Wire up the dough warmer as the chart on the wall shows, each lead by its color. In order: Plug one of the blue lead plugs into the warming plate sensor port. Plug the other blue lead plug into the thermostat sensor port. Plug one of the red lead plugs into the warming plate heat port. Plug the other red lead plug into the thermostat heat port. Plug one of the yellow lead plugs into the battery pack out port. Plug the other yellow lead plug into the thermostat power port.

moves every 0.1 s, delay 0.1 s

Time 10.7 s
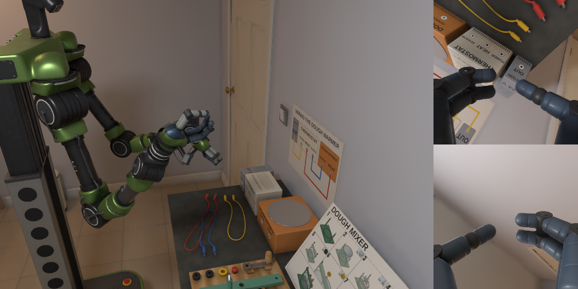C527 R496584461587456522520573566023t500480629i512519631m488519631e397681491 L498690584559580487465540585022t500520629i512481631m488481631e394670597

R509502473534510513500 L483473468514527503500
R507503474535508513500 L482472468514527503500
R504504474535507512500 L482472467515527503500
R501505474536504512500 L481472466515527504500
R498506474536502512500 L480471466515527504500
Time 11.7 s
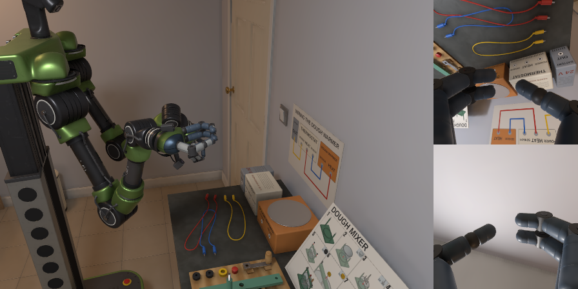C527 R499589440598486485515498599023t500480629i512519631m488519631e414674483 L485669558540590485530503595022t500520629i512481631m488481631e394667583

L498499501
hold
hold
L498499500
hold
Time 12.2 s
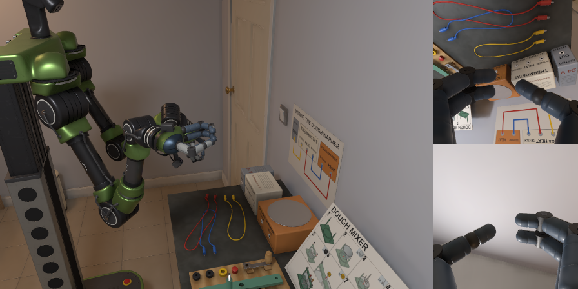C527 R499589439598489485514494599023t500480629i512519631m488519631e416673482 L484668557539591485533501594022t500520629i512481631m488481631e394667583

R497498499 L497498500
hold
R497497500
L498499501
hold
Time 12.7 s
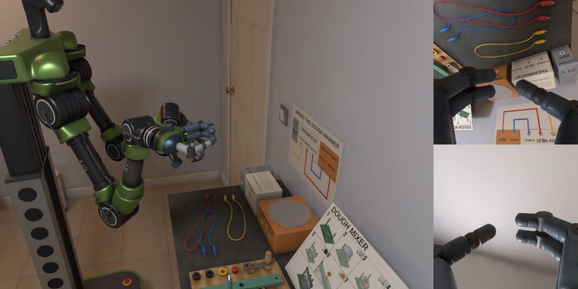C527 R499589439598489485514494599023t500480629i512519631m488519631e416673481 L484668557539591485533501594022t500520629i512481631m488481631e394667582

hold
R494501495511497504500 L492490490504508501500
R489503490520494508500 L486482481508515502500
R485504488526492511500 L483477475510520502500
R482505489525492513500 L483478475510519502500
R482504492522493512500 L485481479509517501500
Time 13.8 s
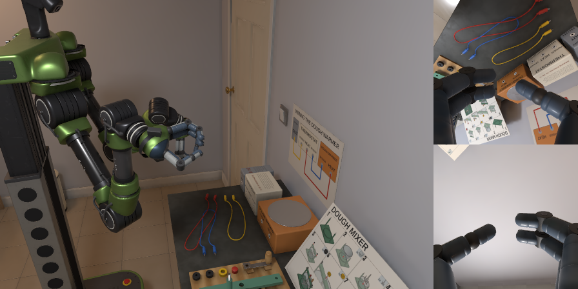C527 R492592434599512496508458590023t500480629i512519631m488519631e423662464 L476659546532594490560488579022t500520629i512481631m488481631e393664575

hold
hold
B503498499
B513493495
B526486491
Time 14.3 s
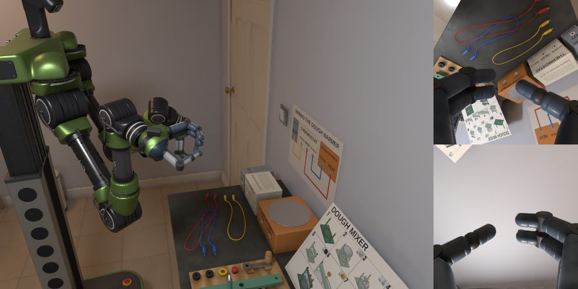C527 R491592434599513497508457590023t500480629i512519631m488519631e424662463 L476658545532594490561488579022t500520629i512481631m488481631e394664575

L504502500 B537480487
B543475484
B546474483
B543476484
B536480487
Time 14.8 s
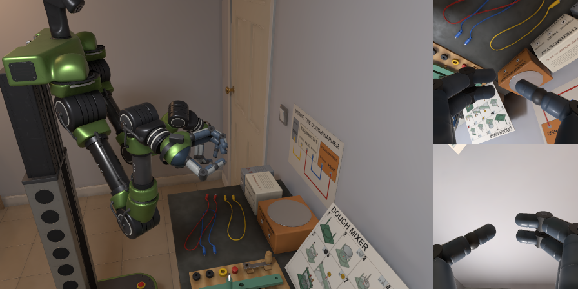C527 R508593421599513492513457589023t500480629i512519631m488519631e441662454 L499659533531594488565488575022t500520629i512481631m488481631e417664567

B524486491
B511494495
hold
hold
hold
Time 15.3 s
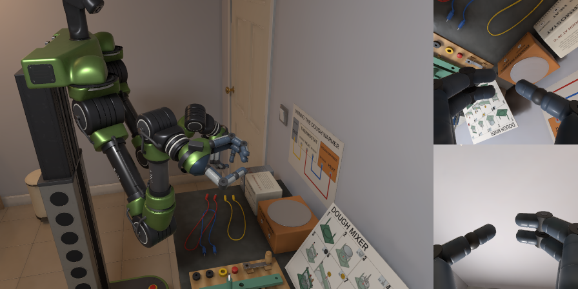C527 R516592413599513489516457589023t500480629i512519631m488519631e451662447 L510659526531594487567488573022t500520629i512481631m488481631e429664562

hold
hold
hold
hold
hold
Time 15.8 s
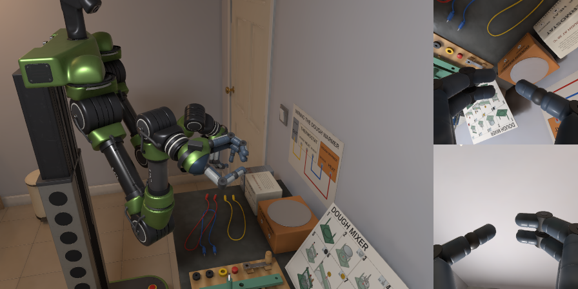C527 R517593413599513489516457589023t500480629i512519631m488519631e451662448 L510659526531594487567488573022t500520629i512481631m488481631e430664562

hold
hold
hold
hold
hold
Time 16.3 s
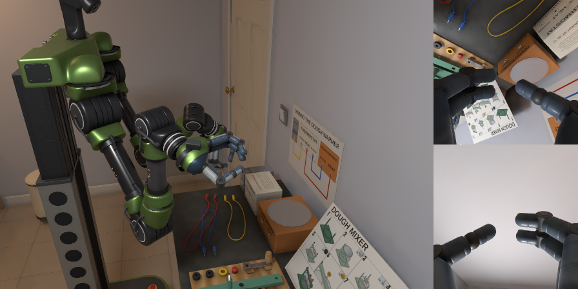C527 R516592414599513489516457589023t500480629i512519631m488519631e451662448 L509658526531594487567488573022t500520629i512481631m488481631e430664562

R498502501e500503500 L498502501e500503500
R497508501e500510500 L497509501e500509500
R497517501e499519501 L498518501e500518500
R498526501e498527503 L499527501e499524501
R499530501e497531504 L499531501e499527501
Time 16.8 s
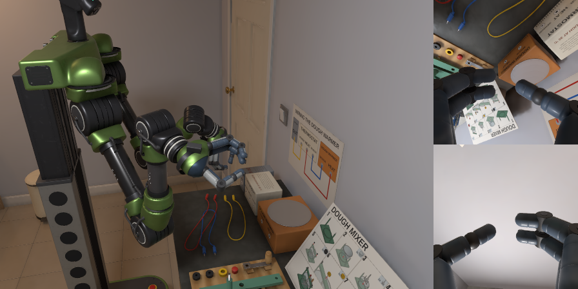C527 R516595414599513489516457589023t500480629i512519631m488519631e451664448 L509661526531594487567488573022t500520629i512481631m488481631e429667563

R499531501e497531504 L499531501e499528501
R499528501e499529502 L499528501e500527500
R498526502e500528501 L498526501e501527499
R498525501e501527500 L498525501e501527499
R498526501e500527500 L498526501e501527499
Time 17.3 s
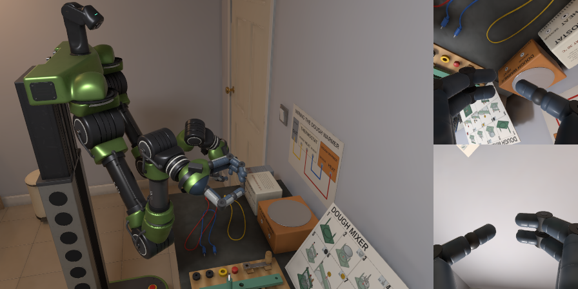C527 R516607414599513489516457589023t500480629i512519631m488519631e450676449 L510674526531594487567488573022t500520629i512481631m488481631e429678563

R498525501e501527499 L499526501e501526499
R498521501e504523496 L499521501e503525498
R498513501e505515496 L499513501e504517497
hold
hold
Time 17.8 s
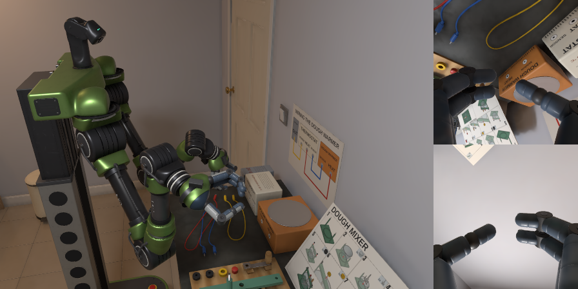C527 R516617414599513489516457589023t500480629i512519631m488519631e450686448 L510683526531594487567488573022t500520629i512481631m488481631e429689563

hold
hold
L495509492499504498500
R499499501 L491519483499508496500
L485530473498512495500
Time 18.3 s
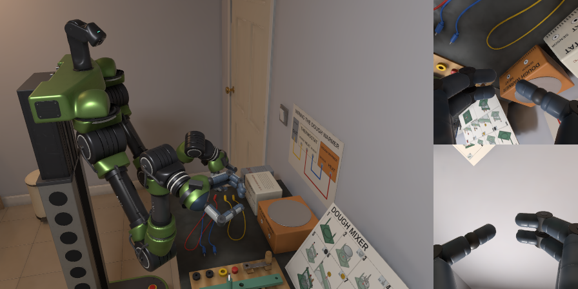C527 R516617414599513489516457589023t500480629i512519631m488519631e451687448 L509685525532594486568487572022t500520629i512481631m488481631e429690563

L481537468497515494500
L477544463498519494500
L475548462499521496500
L472550462503522501500
L470551463508523506500
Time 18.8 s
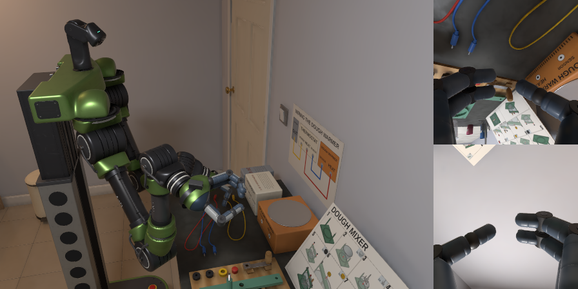C527 R516617414599513489516457589023t500480629i512519631m488519631e451687448 L501702511533591477582483554022t500520629i512481631m488481631e418697567

L470550467513523511500
L471548471516523514500
L474542477517521515500
L478536483516518515500
L484528489513515512500
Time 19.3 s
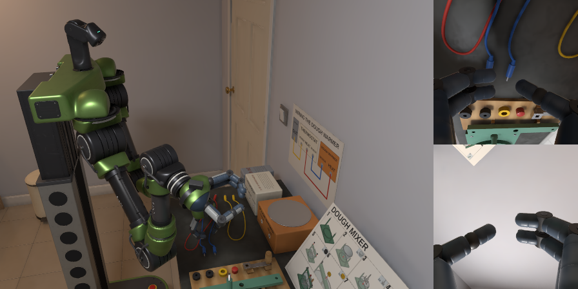C527 R516617413599513489516457589023t500480629i512519631m488519631e451687448 L490722498512599489597491523022t500520629i512481631m488481631e414698564

L489522494510512510500
L494514497507507506500
hold
L498502500501501501500
hold
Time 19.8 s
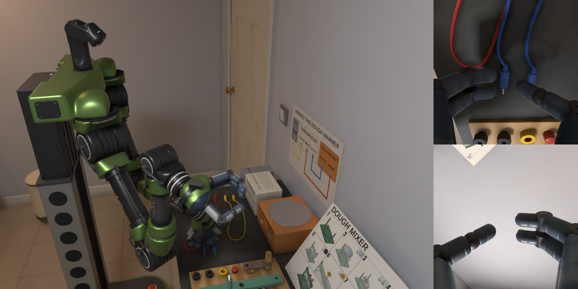C527 R516617414599513489516457589023t500480629i512519631m488519631e451687448 L486729496500600500599500510022t500520629i512481631m488481631e416695560

hold
hold
L499499501
hold
L500499502
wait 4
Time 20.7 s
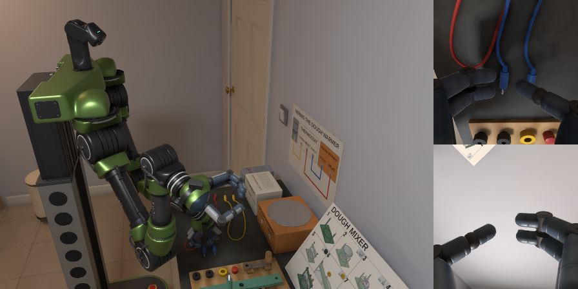C527 R516617414599513489516457589023t500480629i512519631m488519631e451687448 L486729496500600500600500510022t500520629i512481631m488481631e416695560

L498506500
L498513499
L497517499
L498517499
L498516500
L499514500
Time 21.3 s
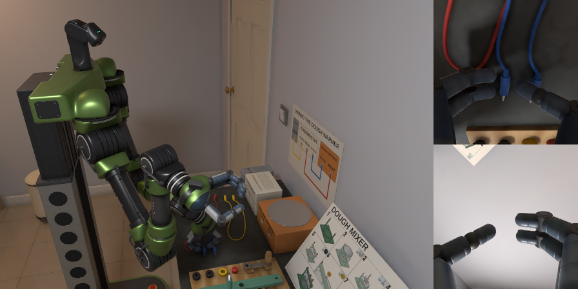C527 R516617414599513489516457589023t500480629i512519631m488519631e451687448 L486734496500600500600500510022t500520629i512481631m488481631e416695561

L499509501
L498507501500501500500
Lt500502502
hold
Lt500502503i500500501
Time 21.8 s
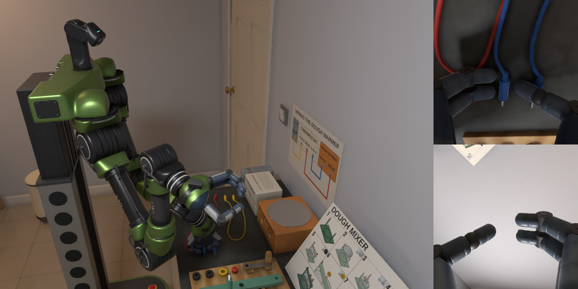C527 R516617414599513489515457589023t500480629i512519631m488519631e451687448 L486736496501600500600499510021t500519628i512481630m488481630e415696561

Lm500500501
Lt500497502i500504501m500504501
hold
Li500505500m500505500
Lt500497501i500505500m500505500
Lt500497501i500505500m500505500
Li500504500m500505500
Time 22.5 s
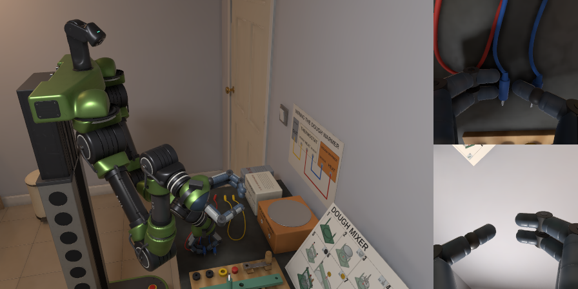C527 R516617414599513489516457589023t500480629i512519631m488519631e451687448 L486736496501600500600499509013t500516628i512485630m488485630e415696561

Lt500497502i500504501m500504501
Lt500502502i500504501m500500501
Li500504501
Lt500501501i500501500m500501500
Lt500496498i500503498m500504498
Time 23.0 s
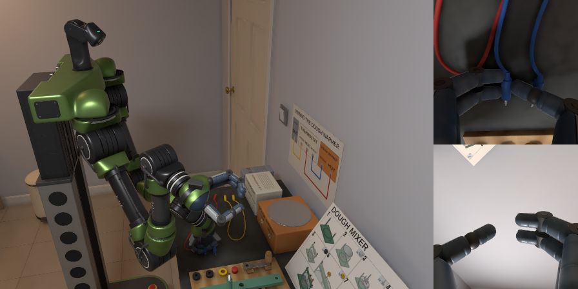C527 R516617414599513489516457589023t500480629i512519631m488519631e451687448 L486736496501600500600499509008t500514628i512490631m488489631e415696561

L498507502t500491495i500506496m500507496
Lt500488493i500509495m500510495
Lt500489495i500508496m500509496
L498502502
L498495502
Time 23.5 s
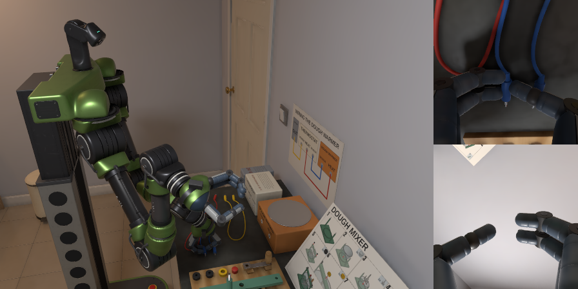C527 R516617414599513489516457589023t500480629i512519631m488519631e451687448 L486736495501600500600499509004t500512626i512491629m488490629e415696561

L499487502500498500500
L500478502498494500500
L505472503494488499500
L510472506490480497500
L517474508487474496500
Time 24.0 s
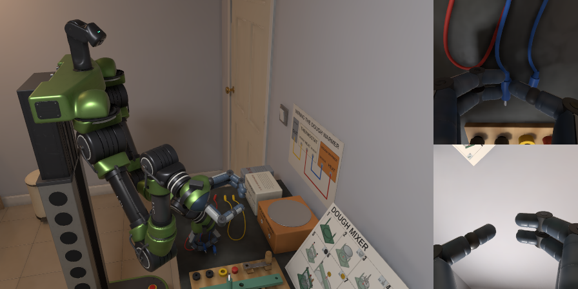C527 R516617414599513489516457589023t500480629i512519631m488519631e451687448 L486731496500600498599500515004t500512627i512491630m488490630e416695561

L522477510485470495500
L526481511485469494500
L529484513485468494500
L531488515485468495500
L533490517485467496500
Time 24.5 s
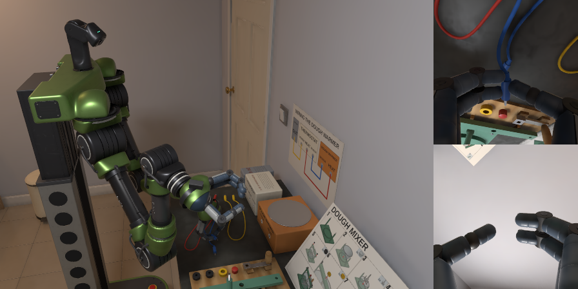C527 R516617414599513489516457589023t500480629i512519631m488519631e451687448 L496722499512597480585500552004t500512627i512491630m488490630e419695562

L534493519485467499500
L535495521486467502500
L535497524487468506500
L535498526487468511500
L534500527487470515500
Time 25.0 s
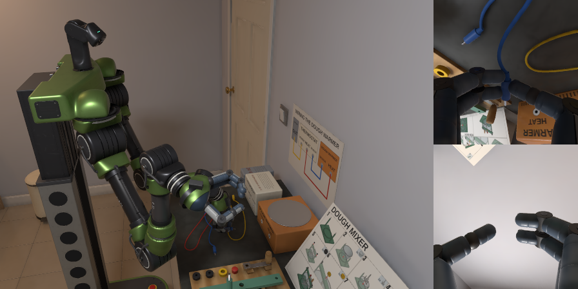C527 R516617414599513489516457589023t500480629i512519631m488519631e451687448 L511719506524592469552514584004t500512627i512491630m488490630e426692563

L533501528487472519500
L532504528486475520500
L530509527485477521500
L526512524485479519500
L522513519486482516500
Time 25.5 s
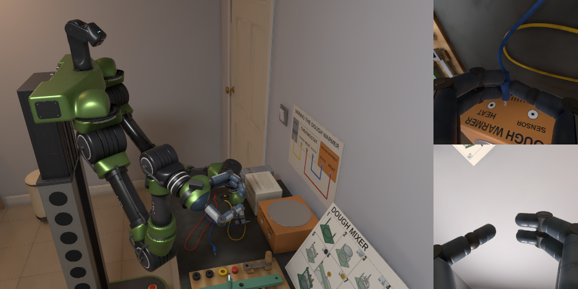C527 R516617414599513489516457589023t500480629i512519631m488519631e451687448 L524721517515590459510539591004t500512627i512491630m488490630e441683566

L519512514489487511500
L518510509493492506500
L514508506
hold
hold
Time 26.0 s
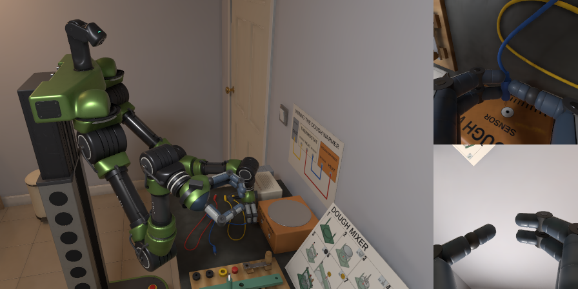C527 R516617414599513489516457589023t500480629i512519631m488519631e451687448 L533726522509586449487552585004t500512627i512491630m488490630e451676570

hold
hold
hold
hold
hold
L500499502500500498500
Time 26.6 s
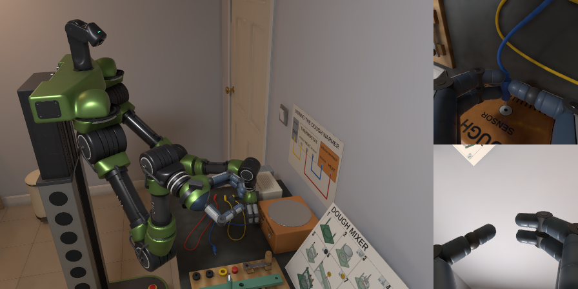C527 R516617414599513489516457589023t500480629i512519631m488519631e451687448 L534727522509586449487552585004t500512627i512491630m488490630e452675570

L502499503499501497500
L503499503
L503499503
L503499502500500499500
L504499502
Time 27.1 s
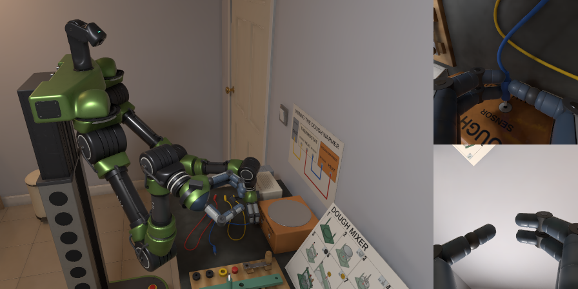C527 R516617414599513489516457589023t500480629i512519631m488519631e451687448 L535727523511585448489553584004t500512627i512491630m488490630e451676571

L505499502
L506498502
L508498503
L512497504
L513497505
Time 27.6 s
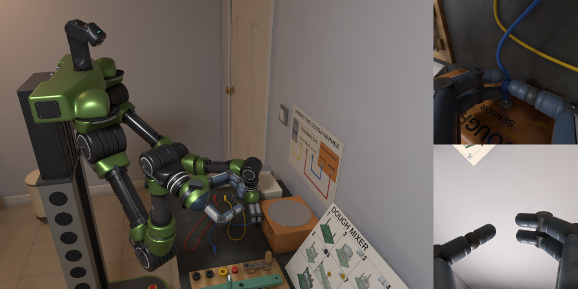C527 R516617414599513489516457589023t500480629i512519631m488519631e451687448 L538727523511585449489552584004t500512627i512491630m488490630e453674571

L513496504
L512496505
L511497504
L505498503
L500499502
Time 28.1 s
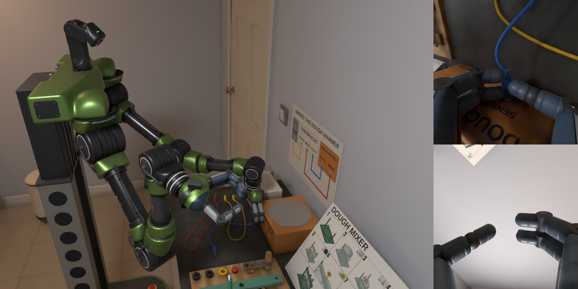C527 R515617414599513489515457589023t500480629i512519631m488519631e451687448 L540727523511585449489552585004t500511627i512490630m488491630e456670570

L497500501
L494501500
hold
hold
hold
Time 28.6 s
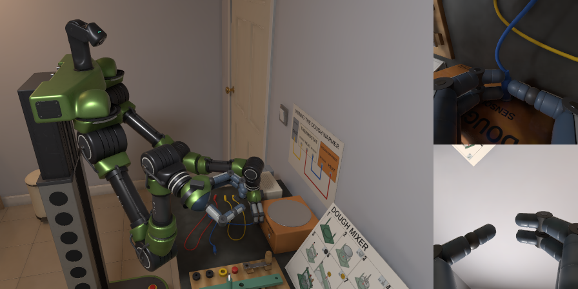C527 R516618414599513489516457589023t500480629i512519631m488519631e451687448 L540727524512585449489553584003t500511627i512490630m488491630e455672571

hold
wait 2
Lt500492496m500508496
Lt500499499i500501498m500501498
Lt500506502i500493500m500493500
Lt500509502i500490500m500490500
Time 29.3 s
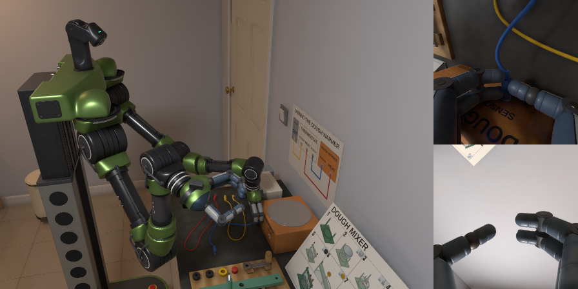C527 R516618414599513489516457589023t500480629i512519631m488519631e451687448 L540727524512585449489553584005t500512627i512490630m488490630e454672571

Lt500510503i500490501m500490501
Lt500506502i500494501m500494501
L499499501t500502501
hold
L498497502
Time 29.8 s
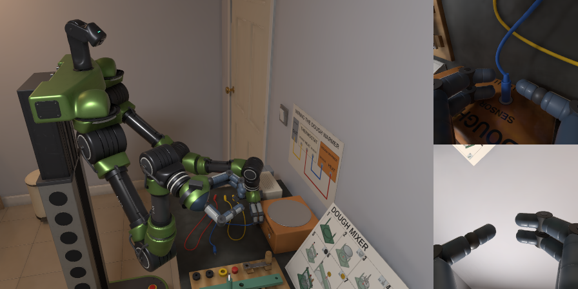C527 R516617414599513489516457589023t500480629i512519631m488519631e451687448 L539727523511585449489552584023t500521630i512480631m488480631e454672571

L496494504
L493489506
L491483509
L491482510
L493487507
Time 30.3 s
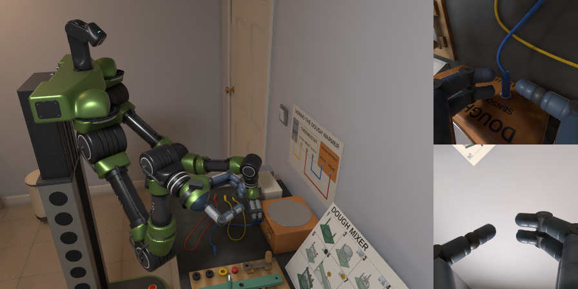C527 R516617414599513489516457589023t500480629i512519631m488519631e451687448 L537723525512585449489552584023t500521630i512480631m488480631e453674572

hold
hold
hold
hold
R498497501 L498497501
R498492501e500493501 L498492501e501491500
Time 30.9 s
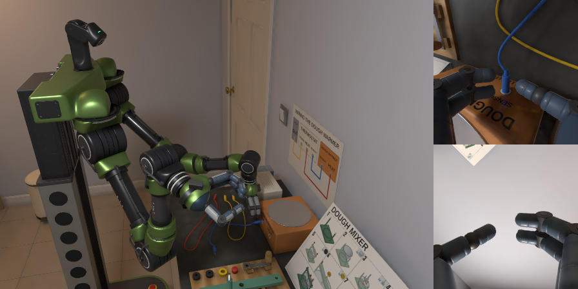C527 R516618414599513489516457589023t500480629i512519631m488519631e451687448 L536721526512585449489552584023t500521630i512480631m488480631e452676572

R498483501e500485501 L499484501e501482500
R498474501e501476501 L499475501e502474499
R498467501e503470498 L499468501e502470499
R498466501e504469498 L498466501e502469499
R499467501e503469499 L498467501e502469499
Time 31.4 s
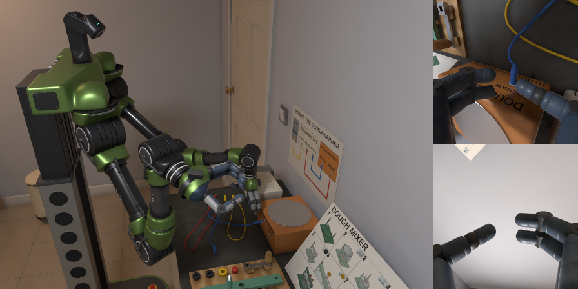C527 R516611414599513489516457589023t500480629i512519631m488519631e451680447 L536714526512585449489553584023t500521630i512480631m488480631e452670572

R499469501e502471500 L499469501e502469499
R499470502e501472501 L499470501e502470499
R498471502e500473501 L499471501e502470499
R498472501e499474502 L498472501e501470499
R498473501e498474503 L498473501e501470499
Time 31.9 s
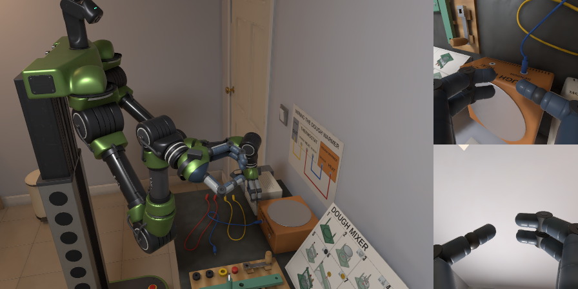C527 R516597414599513489516457589023t500480629i512519631m488519631e452668447 L536701526511585449489552584023t500521630i512480631m488480631e452658572

R498477501e496477505 L498477500e501470500
R498484501e496485505 L499485500e501478500
hold
L499497501
hold
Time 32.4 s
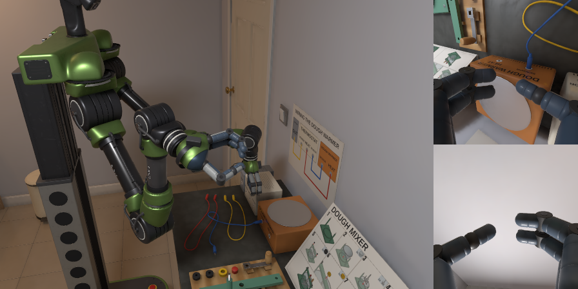C527 R516590414599513489516457589023t500480629i512519631m488519631e451660448 L536694526511585449489552584023t500521630i512480631m488480631e452648572

hold
hold
hold
L493504495503504496500
L488509488507509491500
L482516480511515486500
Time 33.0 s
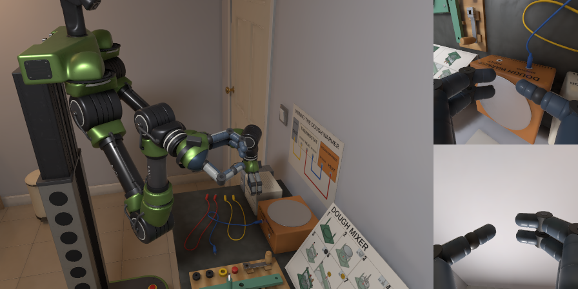C527 R516590414599513489516457589023t500480629i512519631m488519631e451659448 L536694526512585449490552585023t500521630i512480631m488480631e451649572

L478520475514518483500
L474523472516521480500
L471524470516523479500
L469524471516526480500
L468524472516528482500
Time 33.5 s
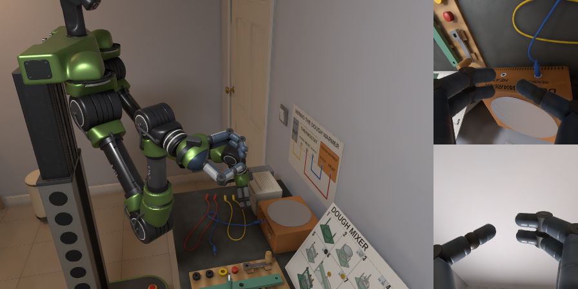C527 R516590413599513489516457589023t500480629i512519631m488519631e451659448 L528702516521590462523534591023t500521630i512480631m488480631e439658567

L467524474515530486500
L466524475515532490500
L466523477515533495500
L466522479515533499500
L467521482516533502500
